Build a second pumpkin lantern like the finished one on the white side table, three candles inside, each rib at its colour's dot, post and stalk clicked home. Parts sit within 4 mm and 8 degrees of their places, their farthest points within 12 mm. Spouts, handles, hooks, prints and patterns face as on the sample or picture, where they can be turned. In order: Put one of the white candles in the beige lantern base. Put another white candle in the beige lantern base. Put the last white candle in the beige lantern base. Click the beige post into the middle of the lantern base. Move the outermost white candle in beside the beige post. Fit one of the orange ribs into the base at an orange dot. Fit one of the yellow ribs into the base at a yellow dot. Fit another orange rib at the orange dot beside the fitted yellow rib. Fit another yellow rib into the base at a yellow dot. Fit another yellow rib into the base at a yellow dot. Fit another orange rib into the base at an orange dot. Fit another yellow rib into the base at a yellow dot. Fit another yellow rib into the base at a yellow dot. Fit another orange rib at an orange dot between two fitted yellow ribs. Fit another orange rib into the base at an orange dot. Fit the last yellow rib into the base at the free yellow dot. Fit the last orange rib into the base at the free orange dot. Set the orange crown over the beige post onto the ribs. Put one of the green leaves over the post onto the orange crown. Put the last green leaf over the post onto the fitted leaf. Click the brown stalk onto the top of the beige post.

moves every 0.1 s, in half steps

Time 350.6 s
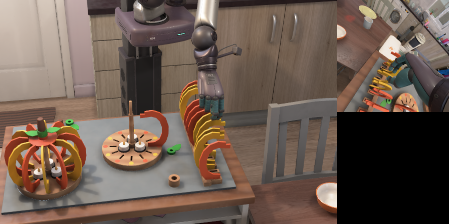C534 R537724576500600500518500402016t515532624i524563626m506563625r490540566l478539559e538623676

hold
hold
R498510501
R497520500
R497526500
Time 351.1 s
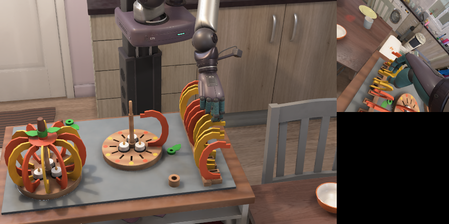C534 R538726576500600499518500402016t515532624i524563626m506563625r490540566l478539559e539624675

R497524500
R497518502
R497514502
R497508502
hold
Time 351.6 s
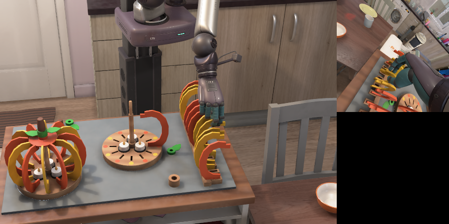C534 R538730576500600499518499402016t515532624i524563626m506563625r490540566l478539559e538625673

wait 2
Rt500504500i498495499m499497500
hold
Rt500505500
Rt500505499i499495498m499497500
Rt501506499
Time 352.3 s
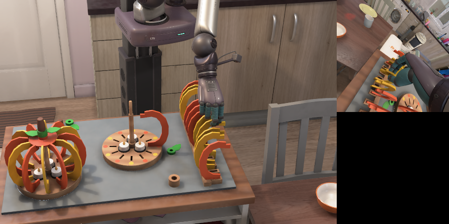C534 R538730576500600499518499402007t515537624i522557624m505559625r490540566l478539559e538625673

Rt501506499i499496499m499497500
hold
Rt500506499m499497500
Rt500507499i499496499
Rt500508498i499495498
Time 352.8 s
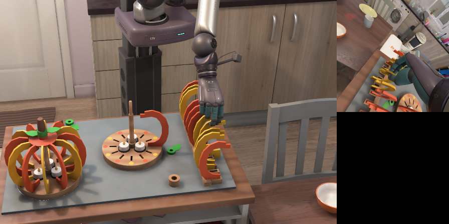C534 R538730576500600499518499402003t515539625i521556624m503557626r490540566l478539559e538625673

Rt501511497i500495498m501497500
hold
hold
R498488501
R498474501499500498500
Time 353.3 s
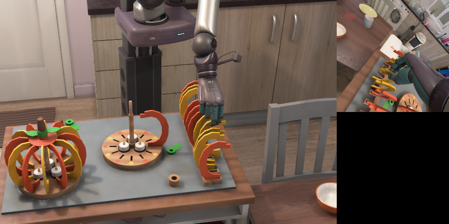C534 R538730576500600499518500402002t515540625i521557624m504558627r490540566l478539559e538625673

R498464501496500498500
R497464502
R497474502497500500500
hold
hold
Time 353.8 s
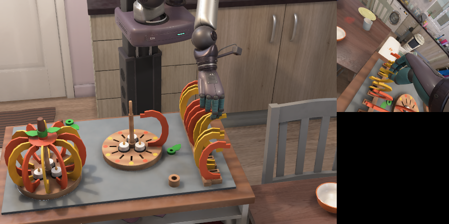C534 R538723576501600497518497402002t515540625i521557624m504558627r490540566l478539559e538623676

hold
R497472502
R497440502
R498404501e502476539
R498384501
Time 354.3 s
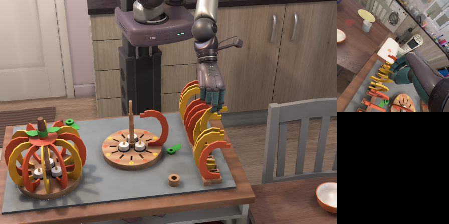C534 R538715576501600497518497402002t515540625i521557624m504558627r490540566l478539559e538620680

R497372500
R495372504500498500500
R490382510500488500500
R482398519500476500500
R475426524500464500500e435446514
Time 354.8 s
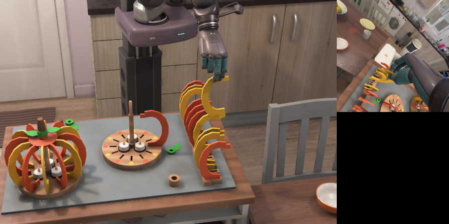C534 R537688577501600497524497403002t515540625i521557624m504558627r490540566l478539559e535612689

R471450527500458503500e428450507
R472470529498456501500
R472480529498456501500
R472486529500454500500
R472492529500454500500
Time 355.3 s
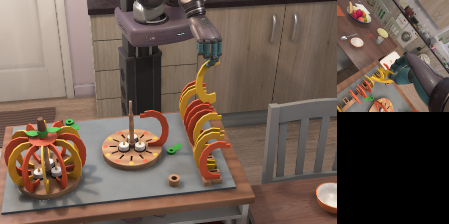C534 R531680583500600497555497417002t515540625i521557624m504558627r490540566l478539559e520603690

R472494529500454500500
R472496529498456501500
R471498527498456501500
R472500526498456501500
R472502526500454500500
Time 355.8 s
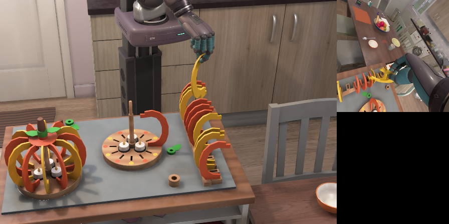C534 R525680589501600496581497441002t515540625i521557624m504558627r490540566l478539559e512601688

R474502525500454500500
R471504525500456500500
R472504523499456498500
R472506523497456500500
R472506523497454500500
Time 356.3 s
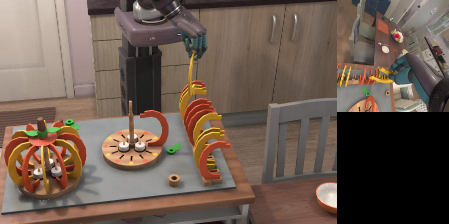C534 R519681595502600495596497473002t515540625i521557624m504558627r490540566l478539559e507601682

R472506523500454500500
R473506521500456500500
R473508521500456500500
R473510521500456500500
R474508519499454498500
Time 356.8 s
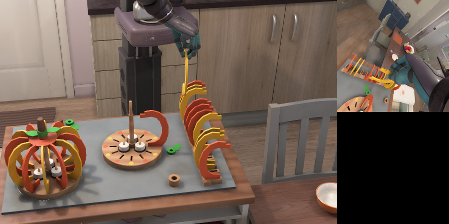C534 R514683599504600495600497508002t515540625i521557624m504558627r490540566l478539559e505604676

R473510518499456498500
R475510517499456498500
R475512517500456500500
R474510515498454501500
R474510515497454500500
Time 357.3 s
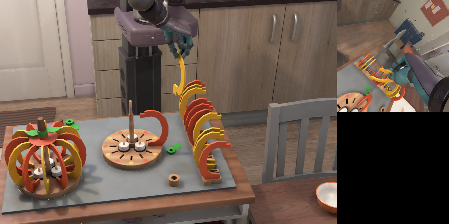C534 R508686602506600496591497542002t515540625i521557624m504558627r490540566l478539559e503607670

R474512515499456498500
R475512514499456498500
R477512512500456500500
R476512511499454498500
R476512511499456498500
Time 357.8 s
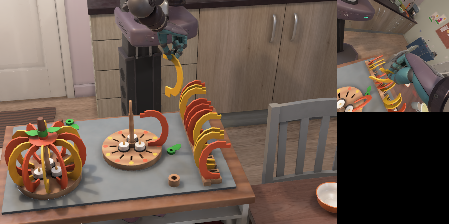C534 R503688605508600497570497571002t515540625i521557624m504558627r490540566l478539559e503611665

R474514509499456498500
R477512510500456500500
R476514508500454500500
R476514508500454500500
R475514507500456497500
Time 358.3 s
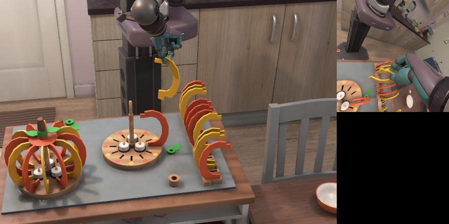C534 R498692607510600500541497591002t515540625i521557624m504558627r490540566l478539559e503614661

R476514505500456497500
R475514504499456498500
R478514504500454500500
R478514504500454500500
R478516504500456500500
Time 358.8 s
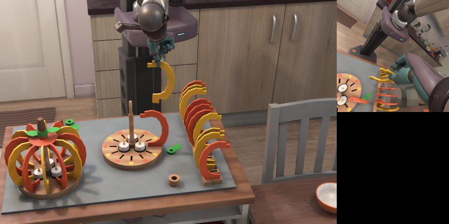C534 R493695608511599503506496600002t515540625i521557624m504558627r490540566l478539559e504616659

R477516502499456498500e518510494
R477516500500456497500e541518494
R479514498502456499500e562528496
R479516498500456500500e570534497
R480516500500454500500e570536503
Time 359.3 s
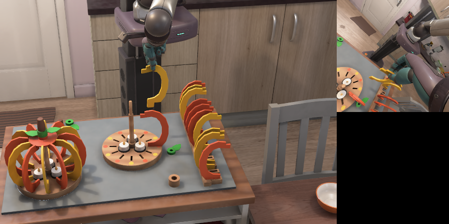C534 R488699607510599507472496596002t515540625i521557624m504558627r490540566l478539559e513620658

R479516498500454500500e566536505
R479514498502454499500e564536505
R478516497502456499500e559536505
R479518496502456499500e553534507
R478518494502454499500e549532508
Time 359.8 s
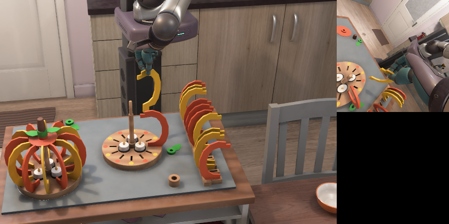C534 R483703606508599511440496580002t515540625i521557624m504558627r490540566l478539559e527628660

R478516494502454499500e544528512
R480516493500454500500e542526513
R480518493500456500500e538524514
R480518493500456500500e535522513
R480518493502456499500e535526513
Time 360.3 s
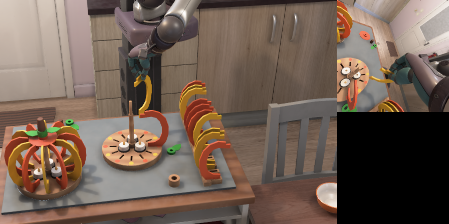C534 R479707605504599514416496554002t515540625i521557624m504558627r490540566l478539559e536633663

R478518491502454499500e541534514
R480518490500454500500e544540515
R478518491500456500500e544544515
R480518490500456500500e541544514
R480516490500458500500e534540512
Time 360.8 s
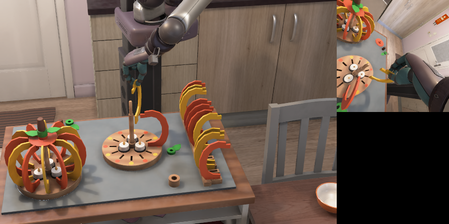C534 R474712602499599516402496522002t515540625i521557624m504558627r490540566l478539559e545641666

R483516490501462502500e528534511
R486512495501472502500e520528507
R490508497500482500500e514522505
R494502499500490500500e510518503
R496500501e508518501
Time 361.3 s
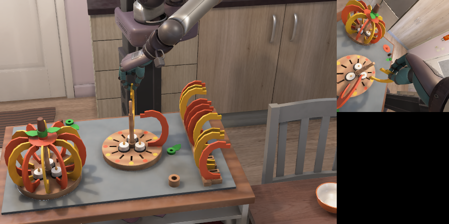C534 R472714601496599516400495501002t515540625i521557624m504558627r490540566l478539559e549647668

R497500502500498500500e506514498
hold
hold
hold
R496516501e504520495
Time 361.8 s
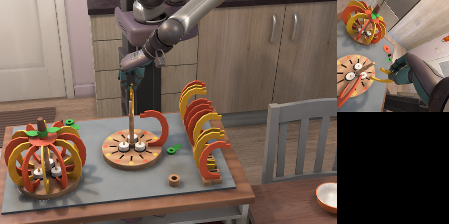C534 R472714601495599516400495500002t515540625i521557624m504558627r490540566l478539559e550649668

R496532501e508540491
R494540502e510546490
R496534501
R497522502
R497512502
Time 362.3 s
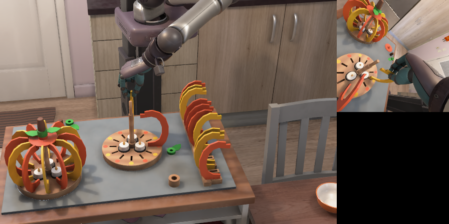C534 R471721601495599516400495500002t515540625i521557624m504558627r490540566l478539559e552656666

hold
hold
R498500501
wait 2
R498502501
R497504500
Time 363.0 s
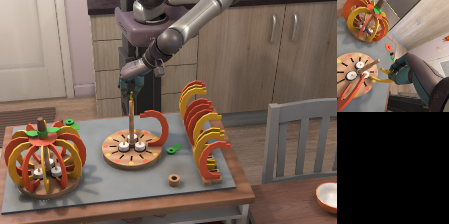C534 R471722601495599516400495500002t515540625i521557624m504558627r490540566l478539559e552656666

R497508500
R496510501
R497510502
R497510502
hold
